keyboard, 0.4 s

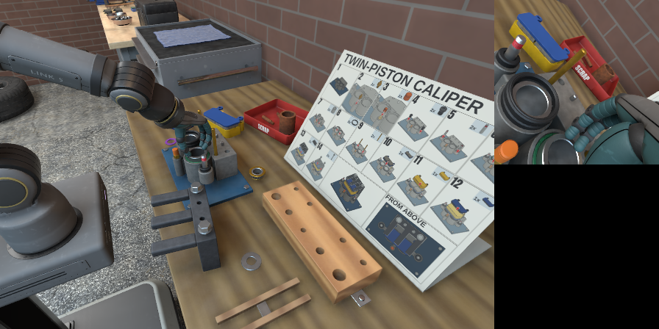R -128 363 529, 1 100 1, 70 -1 71, 29, tips 12 17 104, 20 61 105, 5 57 103. Base. Camera 457, -2 62 79, 100 3 0

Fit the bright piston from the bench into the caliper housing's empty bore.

> x5 thumb -1 2 0 middle 0 1 0
